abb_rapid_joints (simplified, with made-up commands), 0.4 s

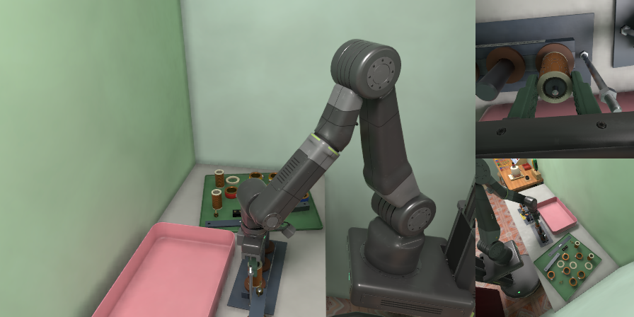R joints -32 33 105 0 42 34, 433 157 103, 0 0 -100, 3 100 0, 37. Torso joints 431. Base. Camera 313 818 795, 21 -86 -48, -97 -22 -3
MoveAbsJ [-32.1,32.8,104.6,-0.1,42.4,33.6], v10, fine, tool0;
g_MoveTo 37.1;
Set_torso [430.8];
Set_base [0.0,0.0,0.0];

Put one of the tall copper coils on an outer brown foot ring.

MoveAbsJ [-32.2,33.3,104.8,-0.1,41.7,33.7], v10, fine, tool0;
g_MoveTo 52.1;
